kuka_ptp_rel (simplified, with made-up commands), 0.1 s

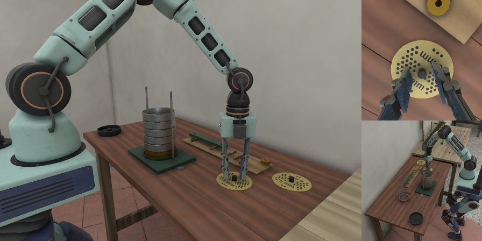R joints -2 43 -30 106 32 40 -95, 481 -170 30, 0 0 -100, 76 -65 0, 36. Torso joints 320. Base. Camera -24 -561 373, 59 76 -27, 79 -62 -2

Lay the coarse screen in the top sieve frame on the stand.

PTP_REL {A1 0.03, A2 0.06, A3 0.06, A4 0.02, A5 0.04, A6 -0.10, A7 -0.02}
